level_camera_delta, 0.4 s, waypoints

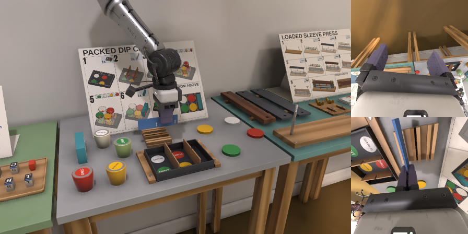R -34 351 739, 0 100 0, -31 0 95, 2. L 437 175 326, 0 100 0, -100 0 -1, 94. Base. Camera 1231, 0 42 91, 100 1 0

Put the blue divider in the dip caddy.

R540500398500496500498 L501500499 B500500500
